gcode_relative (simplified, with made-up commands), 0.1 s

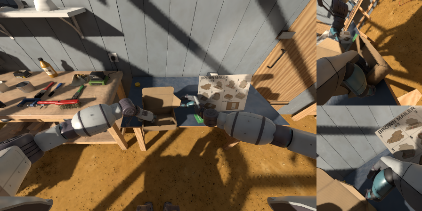R 696 -175 932, 42 81 -41, 89 -45 1, 38, tips 20 30 153, 30 88 154, 6 88 154. L 595 90 831, 34 12 -93, -6 99 11, 49, tips 21 -23 153, 29 -92 155, 6 -93 155. Base. Head 0 49. Camera 139 -1 1517, 66 0 -75, 0 -100 0

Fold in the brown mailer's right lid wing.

T1 G91 G1 X-7.2 Y6.9 Z-0.5 A0.1 B-0.2 C1.2 S41.9
T1 M100 (thumb) 0.9 0.2 0.1
T2 G91 G1 X0.0 Y0.0 Z0.0 A0.0 B0.0 C0.0 S57.5
